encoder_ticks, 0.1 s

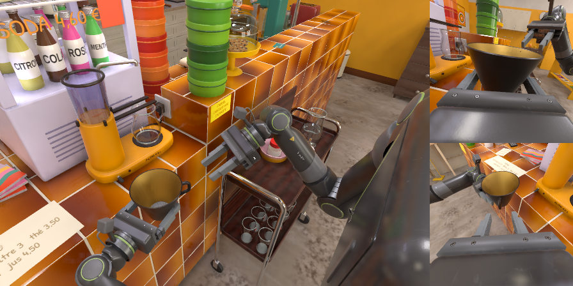R joints 10 15 129 -122 89 -29, 461 -122 1011, 42 72 -55, 87 -50 1, 45. L joints 17 -1 78 91 -75 97, 531 -2 941, 17 -98 4, -98 -17 6, 93. Torso joints 759. Camera 181 255 1472, 45 -64 -62, -79 -61 4
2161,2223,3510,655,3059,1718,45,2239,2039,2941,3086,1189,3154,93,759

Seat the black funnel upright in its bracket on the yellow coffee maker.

2161,2206,3509,647,3055,1714,45,2239,2039,2940,3086,1189,3154,84,759
